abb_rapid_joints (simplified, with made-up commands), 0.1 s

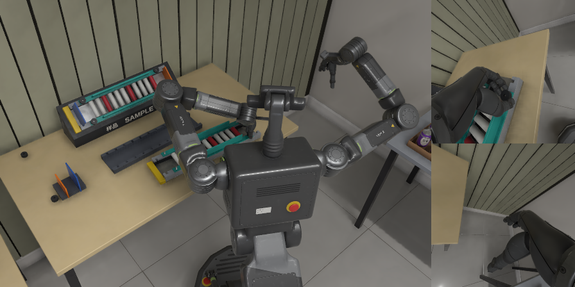R joints 120 71 -71 104 -94 94 -148, 474 -368 267, 0 0 -100, 100 0 0, 96, tips 15 -12 123, 21 106 124, 4 106 125, -13 107 122, -28 104 102. L joints 117 17 -104 123 62 -72 93, 409 -42 55, 0 0 -100, -93 36 0, 19, tips 24 -29 124, 23 -65 125, 5 -60 123, -10 -43 56, -22 -42 51. Torso joints 185. Base. Camera -791 372 1260, 69 -15 -71, -19 -98 3
T_ROB_R: MoveAbsJ [119.9,71.1,-71.5,104.5,-94.1,94.4,-147.6], v10, fine, tool0;
T_ROB_R: g_MoveTo 96.0;
T_ROB_R: Set_thumb [15.0,-12.0,123.1];
T_ROB_R: Set_index [21.1,105.6,124.2];
T_ROB_R: Set_middle [4.0,106.3,125.3];
T_ROB_R: Set_ring [-12.5,106.7,121.6];
T_ROB_R: Set_little [-28.1,104.4,102.2];
T_ROB_L: MoveAbsJ [117.3,16.7,-103.8,122.9,61.8,-72.1,93.5], v10, fine, tool0;
T_ROB_L: g_MoveTo 18.8;
T_ROB_L: Set_thumb [24.3,-28.7,123.8];
T_ROB_L: Set_index [23.2,-65.4,125.0];
T_ROB_L: Set_middle [4.5,-59.6,122.9];
T_ROB_L: Set_ring [-9.8,-42.7,56.2];
T_ROB_L: Set_little [-22.1,-41.7,51.0];
Set_torso [185.2];
Set_base [0.0,0.0,0.0];

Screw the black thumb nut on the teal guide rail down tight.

T_ROB_R: MoveAbsJ [120.0,71.1,-71.5,104.5,-94.1,94.4,-147.5], v10, fine, tool0;
T_ROB_R: Set_thumb [14.9,-12.0,123.1];
T_ROB_L: MoveAbsJ [117.2,16.6,-103.8,122.9,61.7,-71.9,93.4], v10, fine, tool0;
T_ROB_L: g_MoveTo 22.4;
T_ROB_L: Set_thumb [21.3,-27.7,123.9];
T_ROB_L: Set_index [23.2,-68.4,125.0];
T_ROB_L: Set_middle [4.5,-63.6,123.9];
T_ROB_L: Set_ring [-10.0,-42.0,56.0];
T_ROB_L: Set_little [-21.8,-41.7,50.9];
